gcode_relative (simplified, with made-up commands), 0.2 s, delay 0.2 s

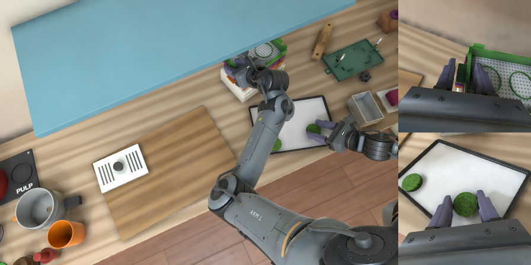R 335 -70 25, 72 36 -59, 45 -89 0, 49. L 619 123 169, 79 17 -58, 22 -98 0, 36. Base. Camera 162 377 959, 34 -7 -94, -40 -91 -8

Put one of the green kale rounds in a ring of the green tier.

T1 G91 G1 X22.1 Y10.4 Z25.3 A0.0 B0.0 C-0.6 S45.3
T2 G91 G1 X-7.1 Y7.1 Z22.3 A0.0 B0.0 C-0.6 S50.3
